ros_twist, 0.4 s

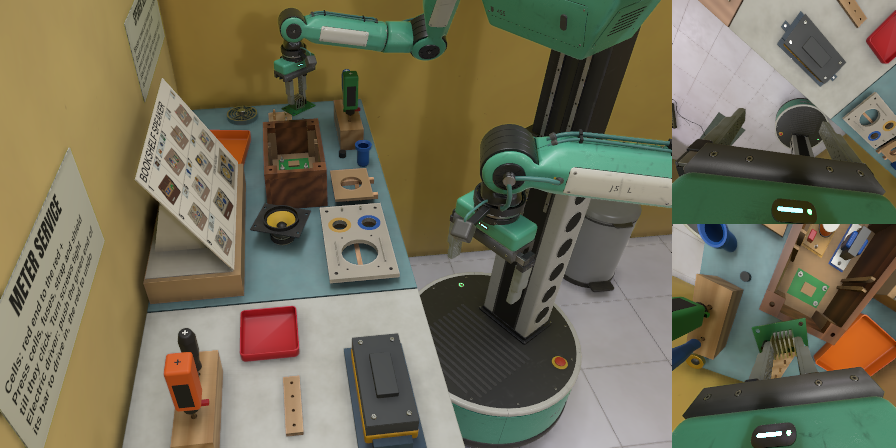R 312 -592 182, 0 0 -100, 99 11 0, 31. L 550 290 334, 0 0 -100, 0 -100 0, 110. Base. Camera 1096 652 963, -45 -61 -65, -80 60 -1

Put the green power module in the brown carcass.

right_twist: {linear: {x: 0.143, y: 0.132, z: -0.011}, angular: {x: 0.01, y: -0.01, z: -1.16}}
right_gripper: {position: 0.000}
left_twist: {linear: {x: 0.000, y: 0.002, z: -0.001}, angular: {x: 0.00, y: 0.00, z: 0.00}}
left_gripper: {position: 0.110}
cmd_vel: {linear: {x: 0.000, y: 0.000}, angular: {z: 0.000}}
